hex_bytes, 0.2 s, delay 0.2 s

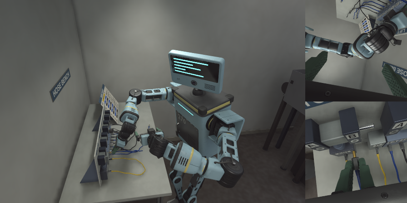R -251 887 908, -49 87 -8, -15 1 99, 14. L -25 634 795, -28 33 90, -96 0 -29, 110. Base. Camera 1085, 0 49 87, 100 -1 0

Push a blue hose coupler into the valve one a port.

825803810800800800FFF800800800800800800010800800800
